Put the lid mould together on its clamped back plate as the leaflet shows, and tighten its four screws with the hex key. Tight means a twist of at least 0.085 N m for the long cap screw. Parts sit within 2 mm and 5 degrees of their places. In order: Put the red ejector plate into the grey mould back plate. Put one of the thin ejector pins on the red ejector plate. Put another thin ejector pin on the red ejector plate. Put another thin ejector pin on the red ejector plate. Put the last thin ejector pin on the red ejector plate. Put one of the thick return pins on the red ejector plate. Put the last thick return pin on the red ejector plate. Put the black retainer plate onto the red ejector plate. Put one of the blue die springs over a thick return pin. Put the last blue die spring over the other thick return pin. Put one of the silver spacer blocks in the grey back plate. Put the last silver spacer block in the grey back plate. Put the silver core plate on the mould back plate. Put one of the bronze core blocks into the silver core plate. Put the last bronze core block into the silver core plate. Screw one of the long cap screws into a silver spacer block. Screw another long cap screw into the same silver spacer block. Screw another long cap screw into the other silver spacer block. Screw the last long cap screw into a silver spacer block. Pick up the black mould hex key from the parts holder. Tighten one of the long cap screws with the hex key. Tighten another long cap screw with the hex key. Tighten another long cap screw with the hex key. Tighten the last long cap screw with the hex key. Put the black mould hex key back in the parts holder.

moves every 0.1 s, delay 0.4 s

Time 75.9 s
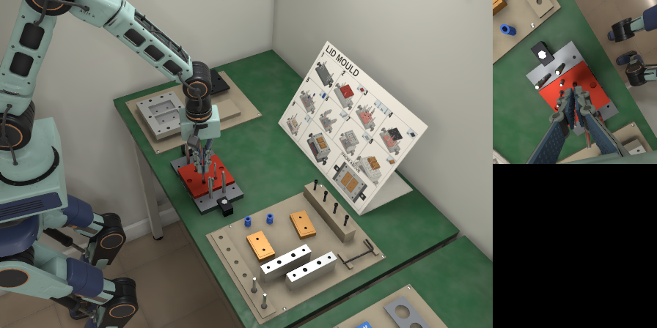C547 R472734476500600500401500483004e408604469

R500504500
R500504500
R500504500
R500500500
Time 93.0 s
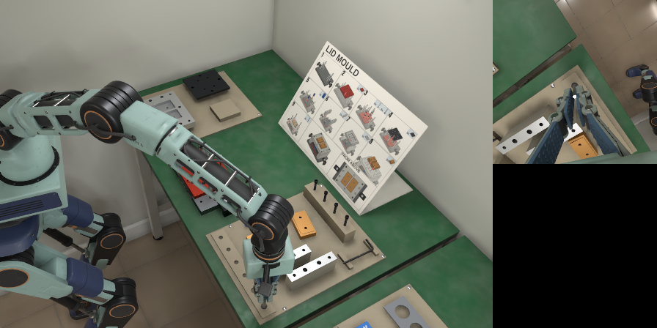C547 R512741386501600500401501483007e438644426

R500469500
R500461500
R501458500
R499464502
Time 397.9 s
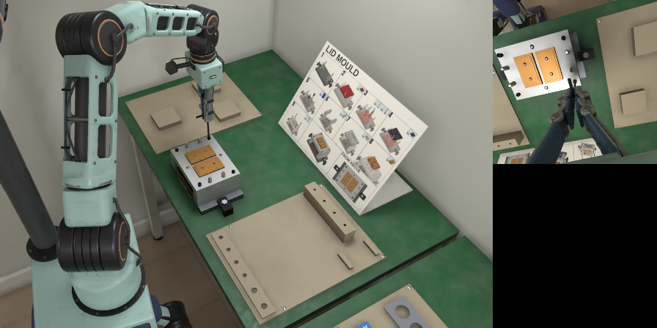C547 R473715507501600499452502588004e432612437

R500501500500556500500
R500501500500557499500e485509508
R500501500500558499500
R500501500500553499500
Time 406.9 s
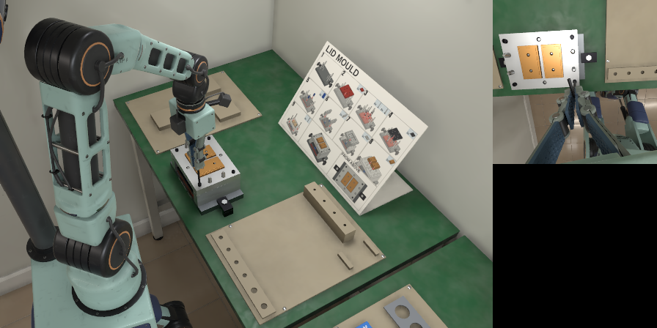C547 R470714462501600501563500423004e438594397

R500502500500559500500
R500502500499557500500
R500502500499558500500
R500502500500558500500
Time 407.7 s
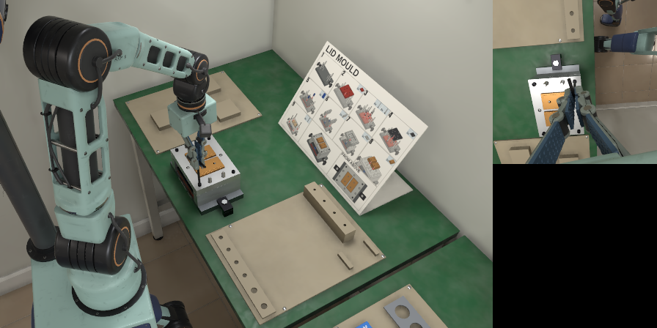C547 R470714463501600499417500444004e436594399

R500502499499558500500
R500502499499558500500
R500502499499558500500
R500502498500558500500
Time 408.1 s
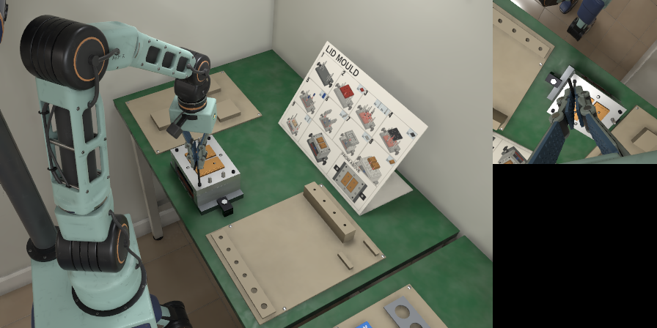C547 R470714463500600500404500528004e435594400

R500502498500558500500
R500502499499558500500
R499502499499559500500
R499502499499558499500e494501502
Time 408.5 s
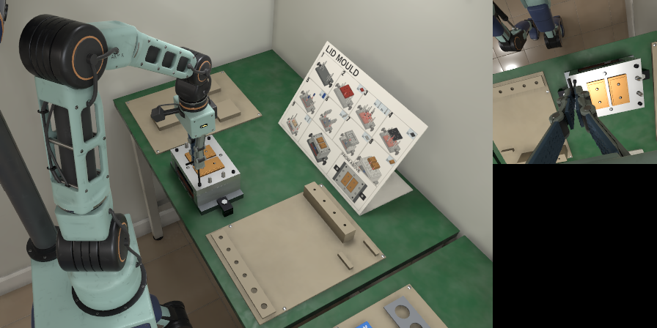C547 R470714463499600500459500591004e434594401

R499502499499558500500
R500502499499558500500
R499501499499555500500
R499501499500535499500
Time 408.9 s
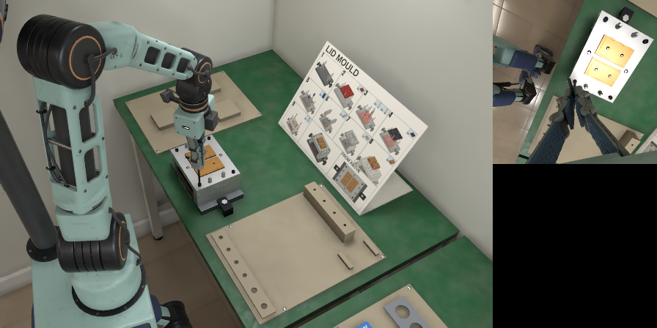C547 R470714462499600501544500590004e434594400

hold
R500501499
R500501499499500501500
hold
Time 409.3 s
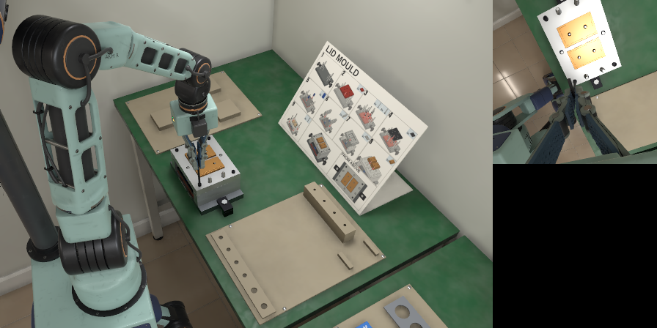C547 R470714462500600501596500526004e432594401

hold
R500501499499496500500
R500500499499492500500
R500498499499493500500
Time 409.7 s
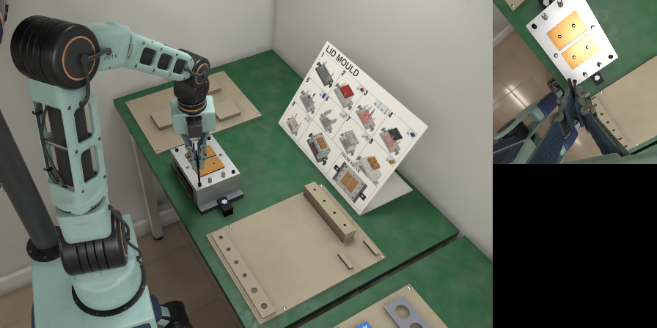C547 R470714462500600501599500516004e432594400

R500495499499494500500
R500495499499482500500
R500497500500466500500
R500498501500453501500
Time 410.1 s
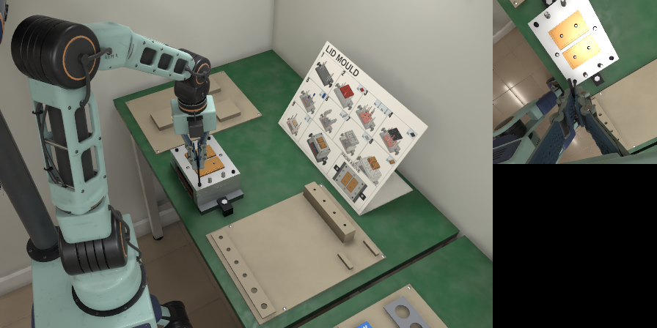C547 R470714462500600501598500522004e432594400

R500499500500447501500
R500500500500443501500
R500500499501442501500
R501500499501443501500e500500501
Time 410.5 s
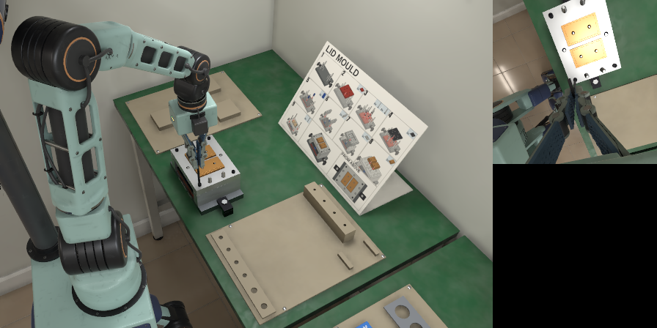C547 R470712462500600501587500549004e433594399

R501500499500443500500
R501500500500443500500
R502500500500443500500
R502500501500443501500
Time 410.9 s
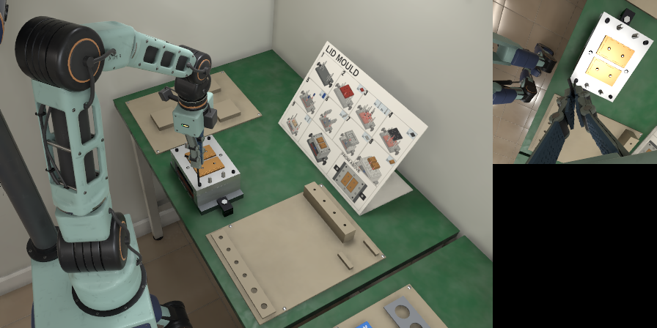C547 R470712462499600500522500598004e434594398

R502500501500443501500
R502501501500443500500
R501500502500443500500
R500500503500442501500
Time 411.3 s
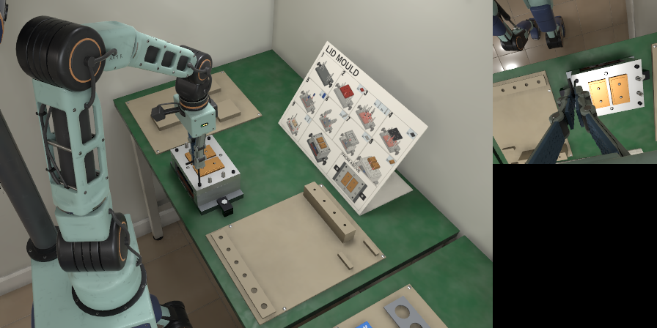C547 R471712461500600500439500580004e434594399

R500500503500442501500
R500500503501443500500
R500500503501443500500
R499500503500443500500e499500502
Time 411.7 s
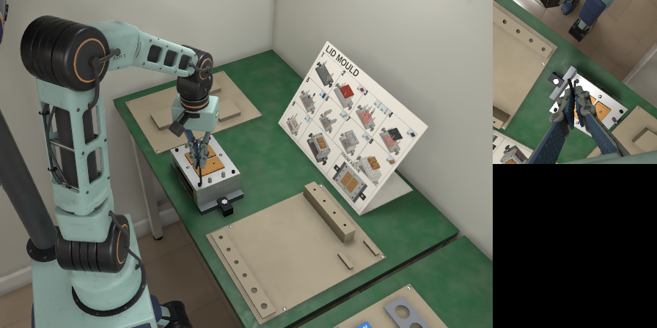C547 R471712462500600499400500506004e436594399

R497500504500443500500
R496500502500443500500
R496500500500442501500
R496500500500443501500
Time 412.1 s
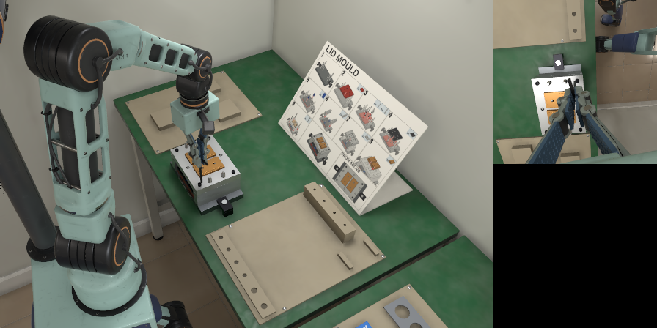C547 R471712463501600500432500427004e437594399

R496500499501445501500
R497500498501458500500
R498500498500473500500
R499500500500487500500
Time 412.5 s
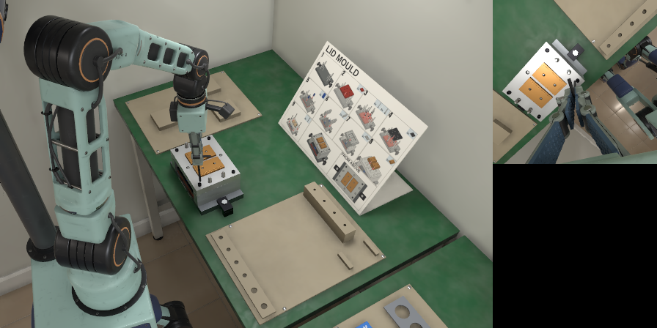C547 R470712464501600500512500401004e437594399

hold
hold
hold
R503500496500499500500
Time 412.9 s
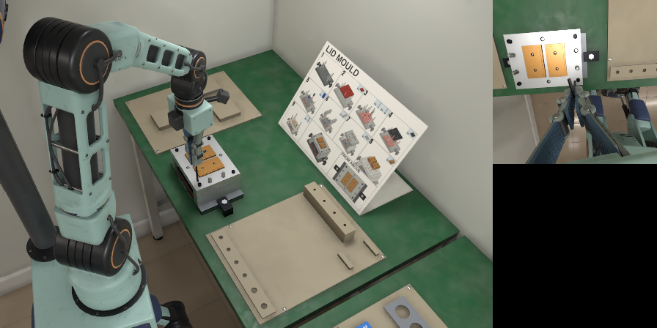C547 R468712464501600501568500427004e437594397

R505500493500498501500
R504501495
R501502498
R500504500
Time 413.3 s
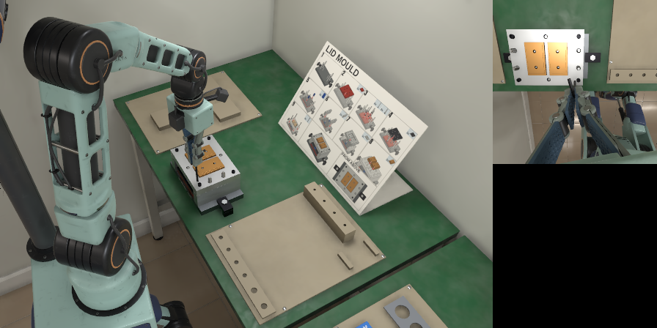C547 R469712464501600501571500429004e437594397

R500505500500501499500
R500505500500506500500
R500505500500514500500
R500505501499531500500
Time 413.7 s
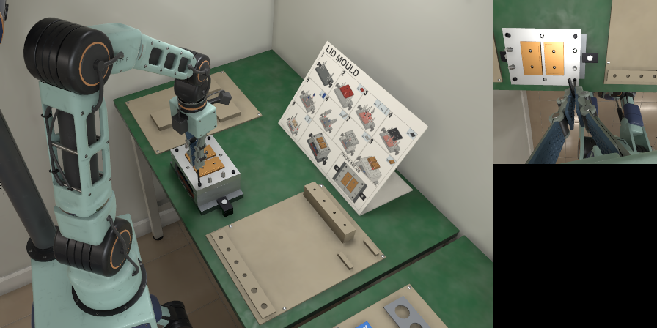C547 R470713462500600501572501430004e437593397

R500505501499548499500
R500505500500556499500
R500503499500558500500e496501503
R500501499500558500500
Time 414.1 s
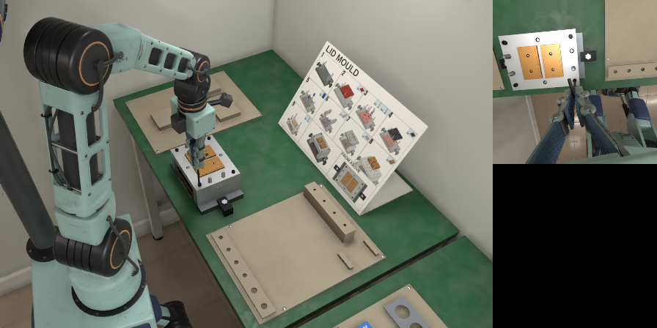C547 R470713462500600501559501419004e438593397

R500501500499558500500
R500501500499558500500
R500501500499557500500
R500501499499558500500
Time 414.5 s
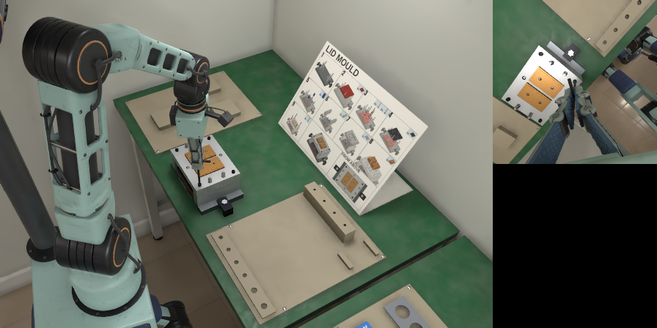C547 R470714462500600501480501402004e437594398

R500501499499558500500
R500501499499559500500
R500501499499558500500
R500501499499558500500e495501505
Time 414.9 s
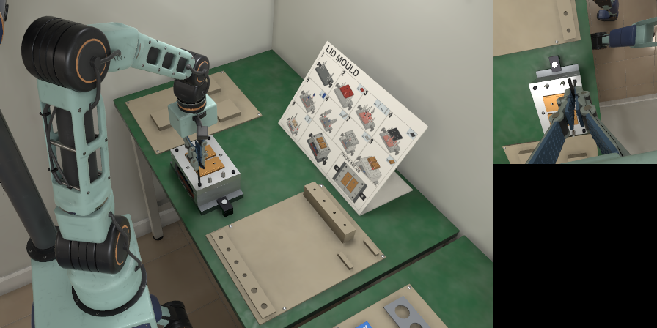C547 R470714463501600500412501452004e436594399

R500501499499557500500
R500501499499557500500
R500501499499558500500
R500501499499558500500
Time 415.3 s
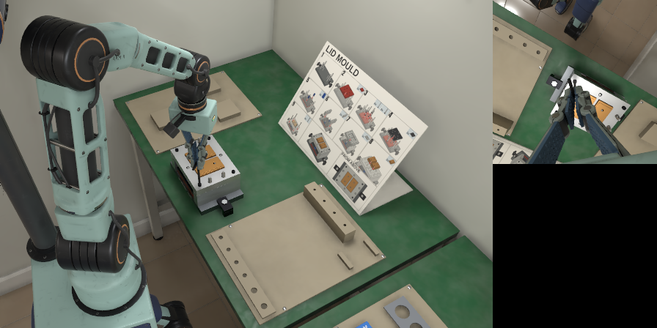C547 R470714462500600500407500538004e435594399

R500501499499557500500
R500501499499558500500
R500501499499557500500
R500501499499557499500e494500503
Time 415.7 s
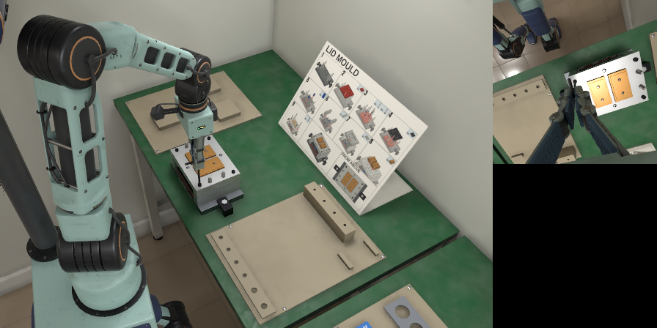C547 R470714462500600500468500595004e434594400

R500501499499558499500
R500501499499557499500
R500501499500554500500
R500501499500533500500
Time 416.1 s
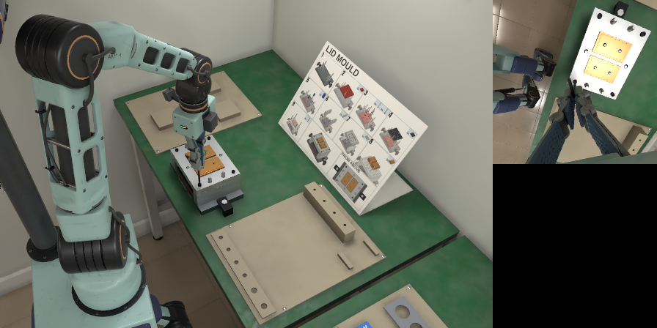C547 R470714462499600500553500585004e433594401

R500501500499511500500
hold
hold
R500501499500495500500
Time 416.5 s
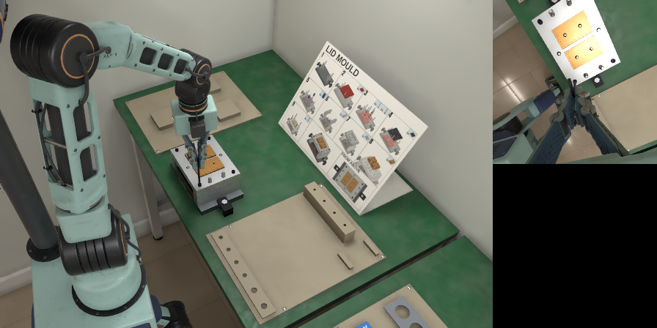C547 R470714462499600502598500521004e431594401

R500500499500491500500
R500498499499493500500
R500495500499494500500
R500494500499481500500
